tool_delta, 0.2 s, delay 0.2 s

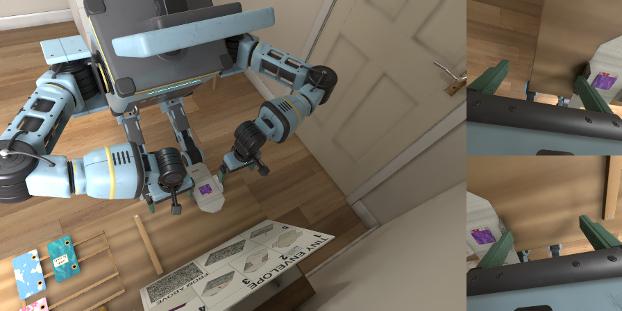R -55 806 348, 0 100 0, -87 0 -50, 110. L 150 811 467, -1 100 0, -87 -1 -50, 110. Base. Camera 839, 14 83 55, 99 -17 0

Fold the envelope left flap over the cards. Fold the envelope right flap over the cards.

R501483501500500500501 L500503501500500500501 B500500500
